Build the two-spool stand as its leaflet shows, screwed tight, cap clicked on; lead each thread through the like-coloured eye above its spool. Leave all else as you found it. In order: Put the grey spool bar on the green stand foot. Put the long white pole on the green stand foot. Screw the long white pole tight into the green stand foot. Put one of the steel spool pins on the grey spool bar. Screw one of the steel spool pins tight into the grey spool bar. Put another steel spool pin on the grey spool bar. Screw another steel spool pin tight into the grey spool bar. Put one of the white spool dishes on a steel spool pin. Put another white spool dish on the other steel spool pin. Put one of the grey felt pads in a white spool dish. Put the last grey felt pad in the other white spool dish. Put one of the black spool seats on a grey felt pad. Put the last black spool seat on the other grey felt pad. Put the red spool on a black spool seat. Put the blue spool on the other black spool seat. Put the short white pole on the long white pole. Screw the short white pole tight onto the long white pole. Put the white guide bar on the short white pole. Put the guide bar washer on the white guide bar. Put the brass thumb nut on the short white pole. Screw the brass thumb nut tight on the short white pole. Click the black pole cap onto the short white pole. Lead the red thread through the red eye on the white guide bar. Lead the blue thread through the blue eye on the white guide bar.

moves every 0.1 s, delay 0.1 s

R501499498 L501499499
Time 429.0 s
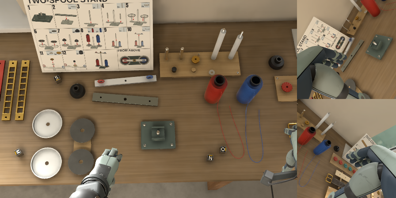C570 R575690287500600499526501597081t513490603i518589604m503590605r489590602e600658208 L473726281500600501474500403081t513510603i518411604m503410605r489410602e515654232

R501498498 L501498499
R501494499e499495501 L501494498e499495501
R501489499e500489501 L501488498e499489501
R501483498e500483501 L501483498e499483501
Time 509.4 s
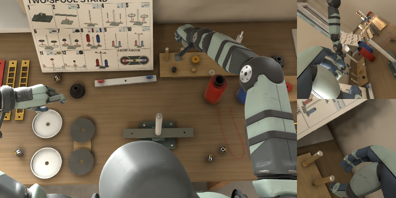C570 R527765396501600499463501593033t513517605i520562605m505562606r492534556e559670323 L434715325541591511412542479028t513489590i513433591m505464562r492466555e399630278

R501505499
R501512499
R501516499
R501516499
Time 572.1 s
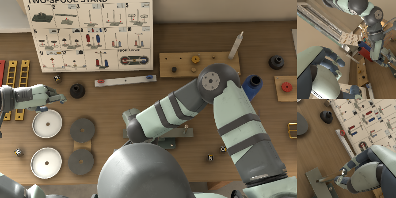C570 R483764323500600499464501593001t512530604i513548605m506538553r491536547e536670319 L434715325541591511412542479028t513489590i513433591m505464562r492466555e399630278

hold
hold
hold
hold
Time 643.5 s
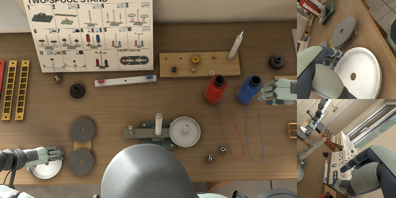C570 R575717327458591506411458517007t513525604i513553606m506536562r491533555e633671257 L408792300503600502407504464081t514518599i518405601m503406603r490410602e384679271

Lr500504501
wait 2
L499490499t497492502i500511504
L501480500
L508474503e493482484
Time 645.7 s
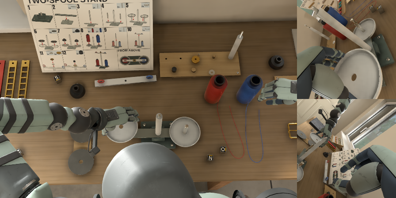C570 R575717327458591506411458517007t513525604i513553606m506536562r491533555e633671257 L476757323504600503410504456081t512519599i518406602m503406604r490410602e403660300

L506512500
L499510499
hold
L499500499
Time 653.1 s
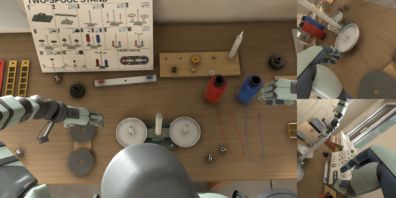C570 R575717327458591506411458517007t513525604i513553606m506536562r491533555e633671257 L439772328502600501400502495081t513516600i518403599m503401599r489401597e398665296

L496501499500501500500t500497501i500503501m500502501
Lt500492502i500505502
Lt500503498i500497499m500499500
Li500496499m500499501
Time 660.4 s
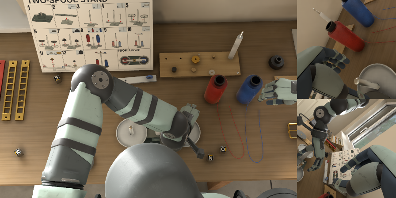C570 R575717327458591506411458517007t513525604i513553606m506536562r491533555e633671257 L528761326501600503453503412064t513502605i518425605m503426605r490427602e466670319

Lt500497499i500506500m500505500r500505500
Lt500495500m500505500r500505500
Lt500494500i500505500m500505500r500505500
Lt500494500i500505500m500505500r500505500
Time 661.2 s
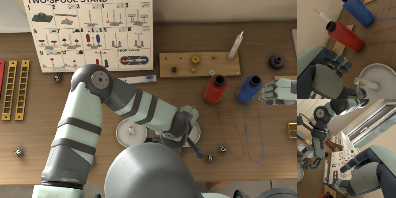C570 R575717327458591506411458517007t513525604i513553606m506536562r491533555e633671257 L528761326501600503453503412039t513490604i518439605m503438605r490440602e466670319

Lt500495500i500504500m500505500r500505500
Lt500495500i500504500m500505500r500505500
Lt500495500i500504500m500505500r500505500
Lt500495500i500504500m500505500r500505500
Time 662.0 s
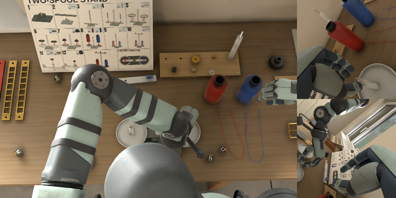C570 R575717327458591506411458517007t513525604i513553606m506536562r491533555e633671257 L528761326501600503453503412018t513480604i517448605m504450605r490451602e466670319

Lt500495500i500505500m500505500r500505500
Lt500495500i500505500m500505500r500504500
Lt500495500i500505500m500504500
Lt500495500i500505500
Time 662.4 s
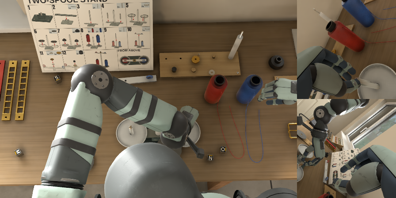C570 R575717327458591506411458517007t513525604i513553606m506536562r491533555e633671257 L528761326501600503453503412007t513474604i518454605m503456605r490457602e466670319

L499498499t500498500i500498500m500493500r500493500
L500491498501501500500t500503500i500489501m500489500r500491500
L501484498502503500500t500508500i500487500m500489500r500488500
L502487496505508501500t500511500i500486500m500488500r500488500
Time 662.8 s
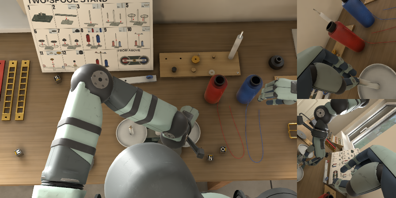C570 R575717327458591506411458517007t513525604i513553606m506536562r491533555e633671257 L528758326501600504452504412009t513472604i518451606m503450605r490451602e466668319

L503494494508513502500t500512500i500488499m500488500r500486500
L505499493510515502500t500512500i500488500m500487500r500490500
L505501493510516501500t500512500i500488500m500488500r500489500
L502502493510516501500t500512500i500488500m500488500r500488500
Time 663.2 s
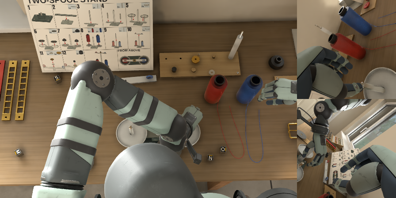C570 R575717327458591506411458517007t513525604i513553606m506536562r491533555e633671257 L530756324500599515437512423037t513485605i518436606m503436605r490437602e468665319

L500503493510516502500t500512500i500489500m500489500r500487500
L498504492510516502500t500512500i500489500m500489500r500487500
L496505493510516502500t500512500i500489500m500489500r500488499e503492498
L493506493510516502500t500511499i500491500m500488500r500488499e499497500
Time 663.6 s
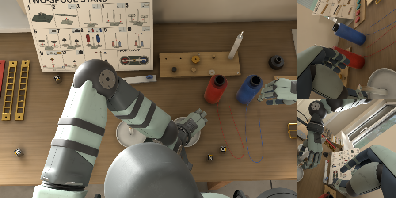C570 R575717327458591506411458517007t513525604i513553606m506536562r491533555e633671257 L531757322502596528422519440062t512498605i518423606m503423606r490423603e470662318

L491506494510516501500t500511497i500490497m500488498r500489499e500501500
L490506494509516501500t500510496i500490496m500489497r500489497e505503498
L490507494509516501500i500491496e508507499
L490507493510517501500i500493497e505515501
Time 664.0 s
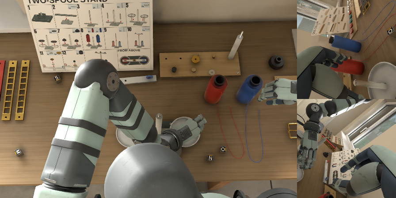C570 R575717327458591506411458517007t513525604i513553606m506536562r491533555e633671257 L527760320507591541409523466081t513513602i518411604m503407604r490407601e472663318

L490507493510517501500e495522504
L489508493510516501500e485529505
L488510492511516501500e478531504
L486512490511516501500e477532502
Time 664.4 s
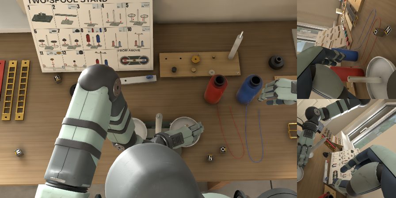C570 R575717327458591506411458517007t513525604i513553606m506536562r491533555e633671257 L524764318515585550403523489081t512515601i517409603m503405603r490405599e469670319

L485514488511516501500e483528500
L484517485510516502500e489525498
L483520482510517502500
L482521481510516502500
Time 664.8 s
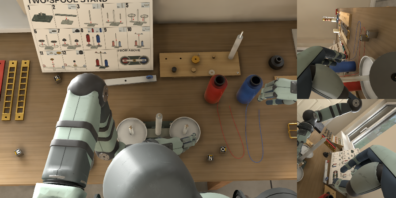C570 R575717327458591506411458517007t513525604i513553606m506536562r491533555e633671257 L518770314526578558403520515081t512516601i517409603m503405603r490405599e462682319

L482520481509514501500
L486516485507511501500
L490511490505507501500e491513496
L495505495e492506498
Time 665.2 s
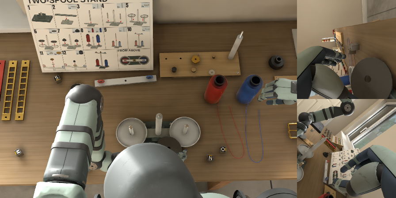C570 R575717327458591506411458517007t513525604i513553606m506536562r491533555e633671257 L511778306536571561408515537081t512516601i517409603m503405603r490405599e458693317

L498502498501501500500
hold
hold
L502504503
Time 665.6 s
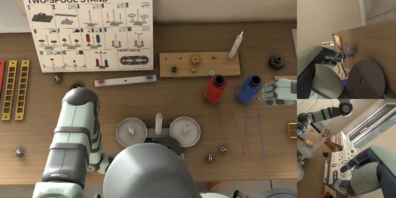C570 R575717327458591506411458517007t513525604i513553606m506536562r491533555e633671257 L510779305538570561410513540081t512516601i517409603m503405603r490405599e456695316

L505509508
L506511509
L504509508
L503507506
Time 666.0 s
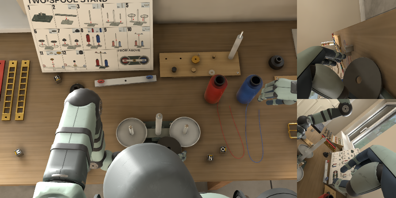C570 R575717327458591506411458517007t513525604i513553606m506536562r491533555e633671257 L512782308538570561410513540081t512516601i517409603m503405603r490405599e457696316

L503506504
L502504502
L500501500
hold
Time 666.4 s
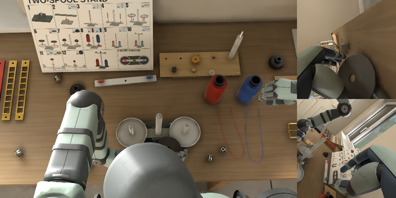C570 R575717327458591506411458517007t513525604i513553606m506536562r491533555e633671257 L514785311538570561409513540081t512516601i517409603m503405603r490405599e458697315

Lt500498501i500503501m500502501r500501501
Lt500495503i500507502m500505503r500505503
hold
Lt500495502i500504500m500505501r500506502
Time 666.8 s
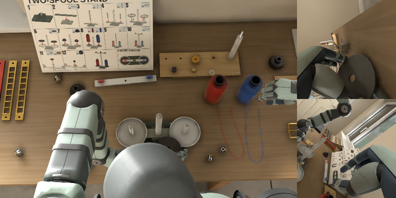C570 R575717327458591506411458517007t513525604i513553606m506536562r491533555e633671257 L514785311538570561409513540081t512514602i517415606m503408604r490407601e458697315

Lt500499500i500497499m500506500r500506501
hold
Lm500506500r500505500
Lm500506500r500505500
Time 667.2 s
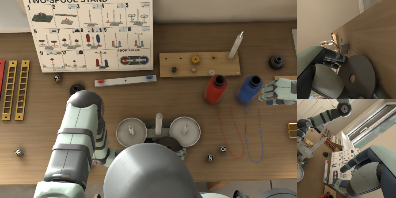C570 R575717327458591506411458517007t513525604i513553606m506536562r491533555e633671257 L514785311537570561409513540081t512514602i517415605m503415605r490414602e458697315

Lm500506500
Lm500501500r500505500
Lt500495502i500501500m500501500r500503500
Lt500490503i500503501m500502501
Lt500488503i500503501m500503500
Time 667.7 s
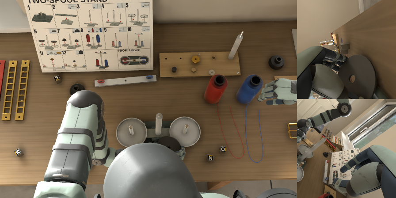C570 R575717327458591506411458517007t513525604i513553606m506536562r491533555e633671257 L514785311537570561409513540081t512513602i517416606m503418605r490420602e458697315

Li500503501m500504500r500501500
Lm500505500
Li500504501r500502500
hold
L499498499
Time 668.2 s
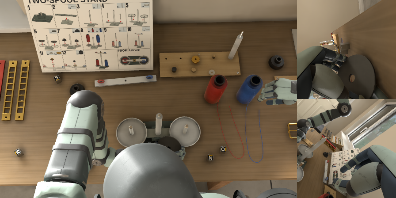C570 R575717327458591506411458517007t513525604i513553606m506536562r491533555e633671257 L514785311537570561409513540081t513511603i518416606m503418605r490420602e458697315

L498492497
L496485494
L497481493499498500500
L499480493497495499500t499491502r500502500
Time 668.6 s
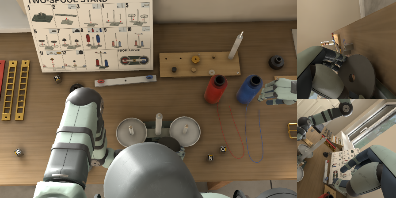C570 R575717327458591506411458517007t513525604i513553606m506536562r491533555e633671257 L513781309537570561409513540081t513511603i518416606m503418605r490420602e458695316

L502481494494490499500
L504482496492487498500
L506483497491485498500
L507484498491485498500
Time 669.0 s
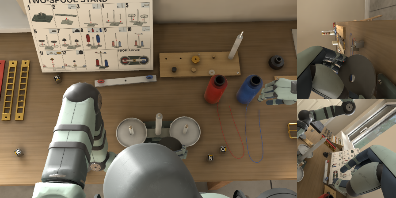C570 R575717327458591506411458517007t513525604i513553606m506536562r491533555e633671257 L514774307530575559405518524081t513511603i518416606m503418605r489421602e457691317

L507484498490484498500
L507484498490484498500t498492502m501505500r501502500
L507485499490484498500
L507486499491484498500
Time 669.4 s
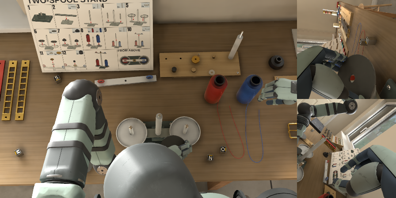C570 R575717327458591506411458517007t513525604i513553606m506536562r491533555e633671257 L517767307518582554403523498081t512512603i518416606m503418605r490421602e458688318

L507487500491484498500
L507487501491484497500
L506489502491484497500
L505490503491484498500
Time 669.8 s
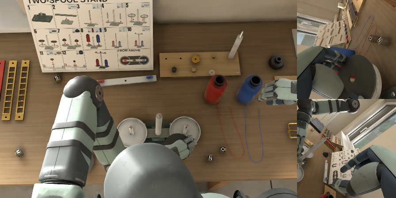C570 R575717327458591506411458517007t513525604i513553606m506536562r491533555e633671257 L521762307509590544408524469081t512512602i518416606m504418605r490421602e458683319

L506490504491484498500
L506490505491483497500
L504492507492483497500
L503493510493484497500t501491503i499503501
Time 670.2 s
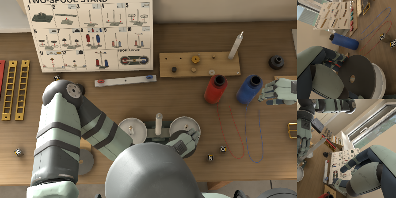C570 R575717327458591506411458517007t513525604i513553606m506536562r491533555e633671257 L523759309504594534418522447081t512512602i518416606m504418605r490421602e446688318

L503495512493484498500
L503496513493483498500
L503497514493483498500
L504497515493483497500
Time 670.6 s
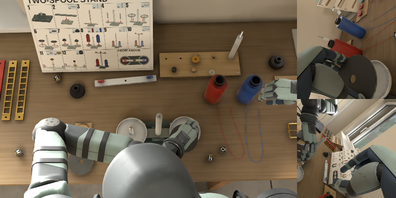C570 R575717327458591506411458517007t513525604i513553606m506536562r491533555e633671257 L524757314499597524434518427081t513512603i517416606m504418605r490421602e434714303

L504497515492482497500
L504497514493482497500
L503497513493483497500
L503497513493483497500
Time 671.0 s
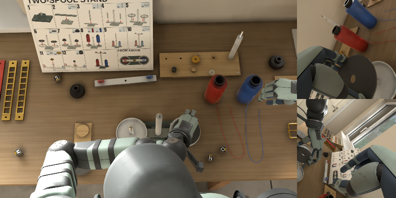C570 R575717327458591506411458517007t513525604i513553606m506536562r491533555e633671257 L526757320498599512456510411081t513512603i517416606m504418605r490421602e439727291

L503501511494485498500
L502504509495488498500
L501509506497492499500t499492502r500502501
L500513502
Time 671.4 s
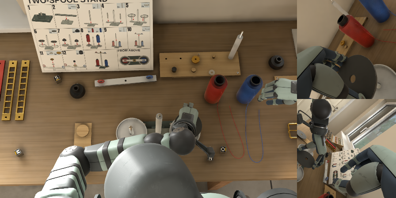C570 R575717327458591506411458517007t513525604i513553606m506536562r491533555e633671257 L527758324500600503475503403081t513512603i517416606m504418605r490421602e446731288

L499509500
hold
Lr500501500
hold
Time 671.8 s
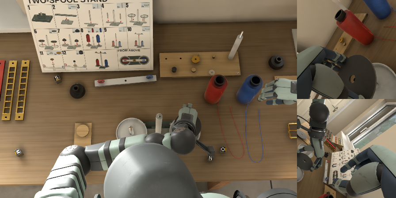C570 R575717327458591506411458517007t513525604i513553606m506536562r491533555e633671257 L527761325500600503477503403081t512512602i517416606m504418605r490421603e447730288

hold
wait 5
L498499499
L498500499
L499502499
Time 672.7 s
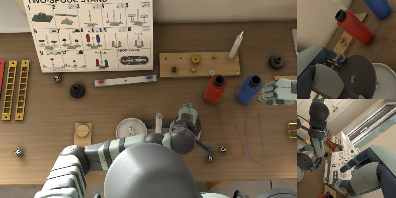C570 R575717327458591506411458517007t513525604i513553606m506536562r491533555e633671257 L527761325500600503476503403081t512512602i517416606m504418605r490421603e446730288

L499504499
L499504499
L499504499
L499503499
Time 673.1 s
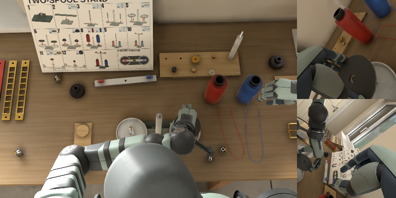C570 R575717327458591506411458517007t513525604i513553606m506536562r491533555e633671257 L527763325500600503477503403081t512512602i517416606m504418605r490421603e446730288

L499503499
L499504499
hold
L499499499
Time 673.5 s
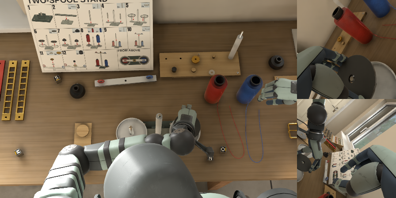C570 R575717327458591506411458517007t513525604i513553606m506536562r491533555e633671257 L527764325500600503476503403081t512513602i517416606m504418605r490421602e446730289

hold
hold
hold
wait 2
Lm499504501r500501500
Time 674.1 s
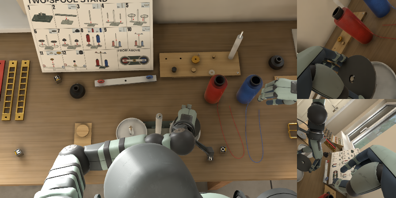C570 R575717327458591506411458517007t513525604i513553606m506536562r491533555e633671257 L527764325500600503476503403081t512512602i517416606m504418605r490421602e446730288

L499499498
L499498498
hold
L500499499t501490503i500505501m500508500
L500500499
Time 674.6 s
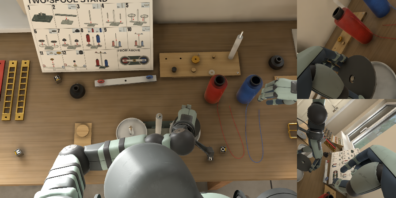C570 R575717327458591506411458517007t513525604i513553606m506536562r491533555e633671257 L527763325500600503476503403081t512512603i517416606m503418606r490421602e446730288

L500502499
L500503499t500489503m501506500r500502500
L499499499
hold
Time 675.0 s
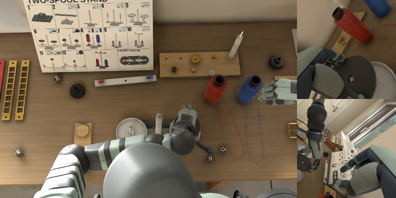C570 R575717327458591506411458517007t513525604i513553606m506536562r491533555e633671257 L527764325500600503476503403081t512513602i517417606m503419606r489421602e446730289

hold
hold
hold
hold
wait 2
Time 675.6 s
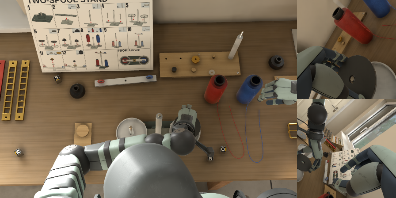C570 R575717327458591506411458517007t513525604i513553606m506536562r491533555e633671257 L527763325500600503476503403081t512512603i517417606m503419606r489421602e446730288

L500499499
L500498499
L499498500
L499500501
L499502500
L499503499
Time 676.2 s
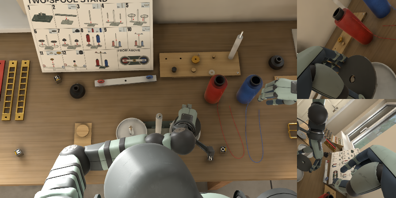C570 R575717327458591506411458517007t513525604i513553606m506536562r491533555e633671257 L527763325500600503476503403081t513512603i518417606m503419606r489421602e446730288

L499504499
hold
L499498499
Lt499488503i499504500r501502500
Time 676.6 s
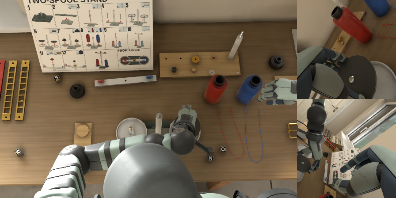C570 R575717327458591506411458517007t513525604i513553606m506536562r491533555e633671257 L527765325500600503476503403081t513512603i518417606m503419606r489421602e446730288

hold
hold
hold
hold
